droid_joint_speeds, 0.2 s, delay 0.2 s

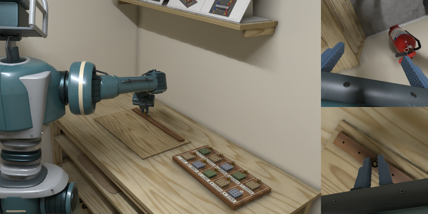R joints 79 54 -103 68 -107 41 37, 617 -445 925, 49 -11 -87, -21 -98 0, 14. L joints 157 37 -113 101 -36 102 -121, 317 156 1373, 0 0 -100, 0 100 0, 110. Torso joints 491. Base. Camera -1032 -379 1688, 91 -8 -41, -7 -100 5

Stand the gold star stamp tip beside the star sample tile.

[0.10, 0.09, 0.03, 0.13, -0.01, 0.12, 0.00, 0.93, 0.00, 0.00, 0.00, 0.00, 0.00, 0.00, 0.00, 0.00, 0.000, 0.000, 0.000, 0.00]
